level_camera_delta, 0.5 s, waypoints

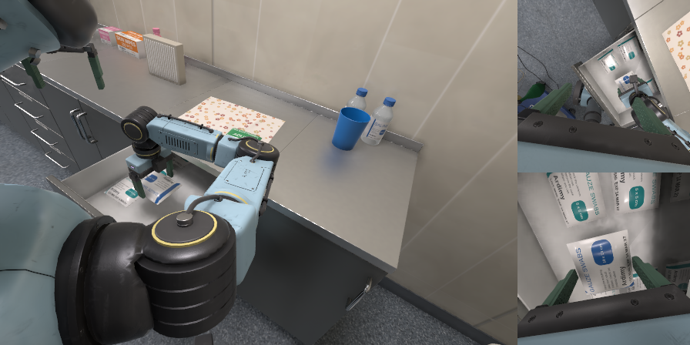R -247 552 520, 0 100 1, 51 -1 86, 98. L -402 270 547, 0 100 0, 97 0 22, 110. Camera 656, 8 67 74, 99 -12 0

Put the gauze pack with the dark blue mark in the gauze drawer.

R497589502500503501512 L500500500
